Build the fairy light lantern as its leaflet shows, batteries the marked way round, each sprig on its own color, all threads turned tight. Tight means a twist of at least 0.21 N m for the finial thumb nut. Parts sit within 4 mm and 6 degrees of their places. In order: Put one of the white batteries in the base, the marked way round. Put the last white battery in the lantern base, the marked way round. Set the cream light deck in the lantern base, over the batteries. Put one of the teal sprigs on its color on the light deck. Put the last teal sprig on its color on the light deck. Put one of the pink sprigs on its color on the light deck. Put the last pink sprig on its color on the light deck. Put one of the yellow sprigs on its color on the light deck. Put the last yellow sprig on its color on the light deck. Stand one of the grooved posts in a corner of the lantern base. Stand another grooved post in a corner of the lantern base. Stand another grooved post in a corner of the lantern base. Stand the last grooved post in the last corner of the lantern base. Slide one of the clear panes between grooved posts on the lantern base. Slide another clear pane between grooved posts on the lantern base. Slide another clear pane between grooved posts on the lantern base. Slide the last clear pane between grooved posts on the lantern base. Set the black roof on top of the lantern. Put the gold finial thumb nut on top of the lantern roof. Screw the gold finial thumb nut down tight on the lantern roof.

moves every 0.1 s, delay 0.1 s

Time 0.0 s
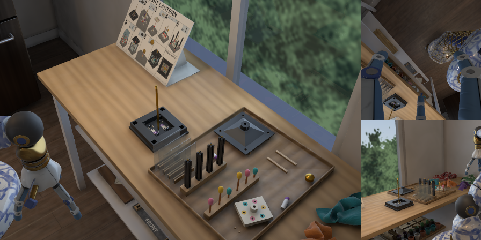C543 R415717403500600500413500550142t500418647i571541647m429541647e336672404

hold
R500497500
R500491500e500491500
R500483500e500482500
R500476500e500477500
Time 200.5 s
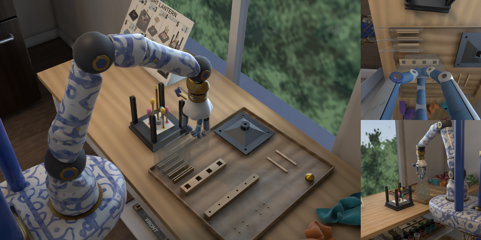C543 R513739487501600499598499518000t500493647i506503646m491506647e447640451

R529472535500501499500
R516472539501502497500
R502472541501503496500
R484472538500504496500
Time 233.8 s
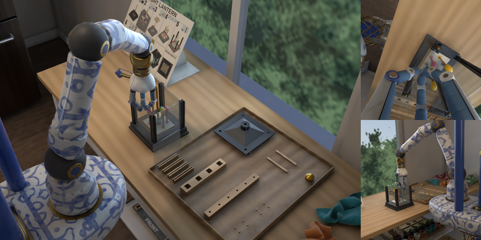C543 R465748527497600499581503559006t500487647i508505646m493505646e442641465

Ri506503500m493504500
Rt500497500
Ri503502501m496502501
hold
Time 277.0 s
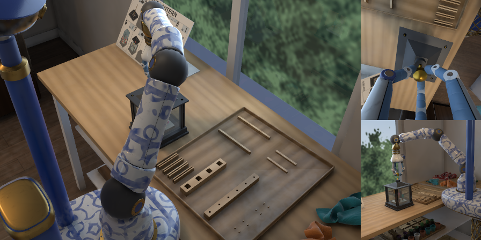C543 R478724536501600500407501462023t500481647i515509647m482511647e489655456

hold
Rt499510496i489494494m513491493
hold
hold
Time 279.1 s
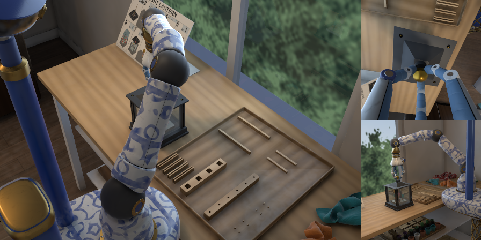C543 R478730536500600499403500475022t500482646i516508646m482511646e489656457

R500500501500557500500
R500500501500557500500
R501500501500557500500
R501500501500557499500
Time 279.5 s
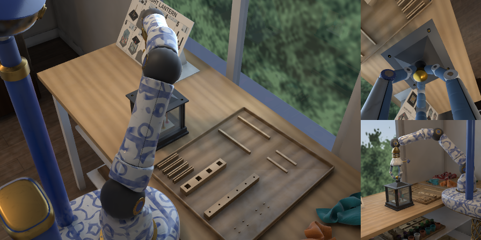C543 R477730536500600500420500560022t500481646i516508646m483511646e483653457

R501500501500558499500
R502500501500558500500t499514493i481493490m518486489
R502500501500557500500
R502500500500557500500
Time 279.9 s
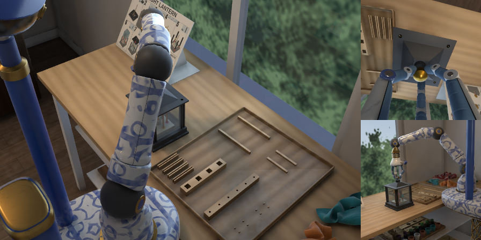C543 R477730536500600500490500599022t500481646i516508646m483511646e478652457

R502500500500557500500
R502500499499557499500
R502500499499558499500
R502500499500558500500
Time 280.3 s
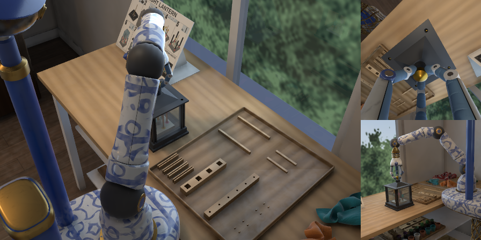C543 R477730537500600500557500582022t500481646i516508646m483511646e475651457

R502500498500557500500
R502500498499557500500
R501500498499557500500t499514493i480494490m518485488e494500501
R501500498499557499500
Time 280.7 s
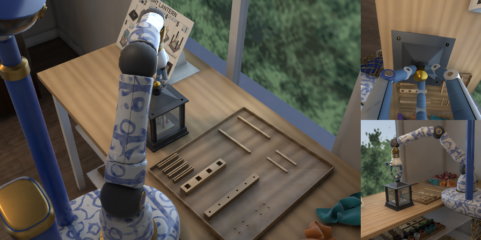C543 R477730537500600500599500513022t500481646i516508646m482511646e471651458

R500500498499557499500
R500500498500557500500
R499500498500557500500
R499500498500558500500
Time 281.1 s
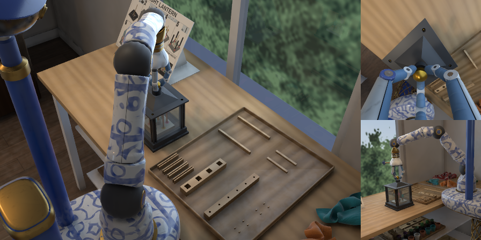C543 R478730537500600500577500437022t500481646i515509646m482510646e468651458

R498500498499554500500
R498500499499534500500
R498500499500513500500
R498500499500503500500
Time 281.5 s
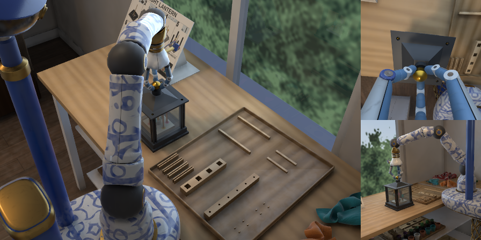C543 R478730537500600500517499401022t500481646i515509646m482510646e464650458

hold
hold
Rt499511495i486495493m515490492
R497501499500496500500t500504499i495498498m505496498
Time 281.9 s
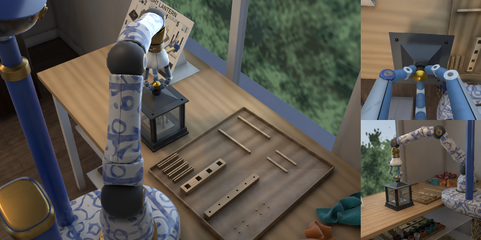C543 R478730537501600500516500401022t500481646i515509646m482510646e464651458

R497501499500478500500t500499500i501500500m499500500
R498501499500457501500t500499500i501500500m499501500
R498501499500447501500t500498500i501501500m498501500
R499501499500445501500t500499499i501501499m498502500
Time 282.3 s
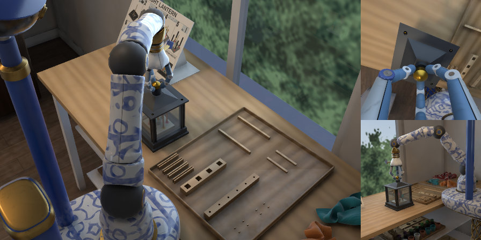C543 R477730536500600500562499421027t500478647i518511647m480511646e466650458

R499500499500445500500t500495499i505503499m496503500
R500499500500445500500t500496500i506502499m497502500
R500499500500445501500i506502500
R500500500500445501500i503501500
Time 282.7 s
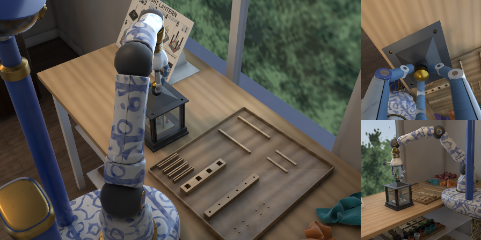C543 R477730536500600499599500490037t500474646i523513646m477513646e470651458

R500500500500446500500t500499500
R500500500500446500500
R500500500500445501500
R501500500500445501500
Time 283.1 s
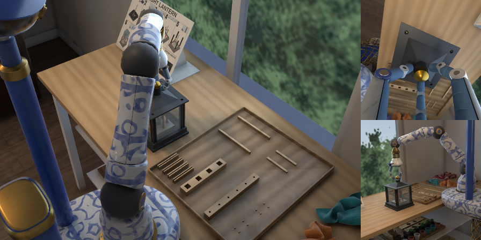C543 R477730536501600499583500556038t500473646i524514646m477513646e473651457

R501500500500445501500
R500499500501446500500
R500499500501446500500e513502499
R500499499500445500500
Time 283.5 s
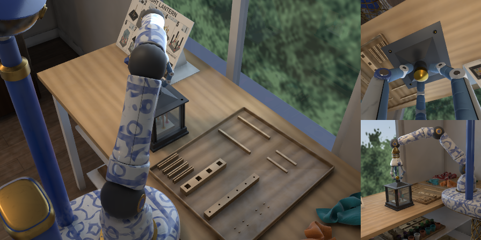C543 R477730536500600500518500598038t500473646i524514646m477513647e477652457

R501500500500445500500
R500500500500446500500
R499500500500446501500
R500500500500445501500
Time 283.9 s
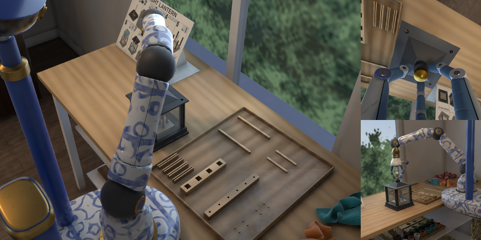C543 R477730536500600500434500575038t500473646i524514646m477513647e483653457

R501500500500445500500
R500500500500445500500
R499499499500446500500
R500500499500446500500
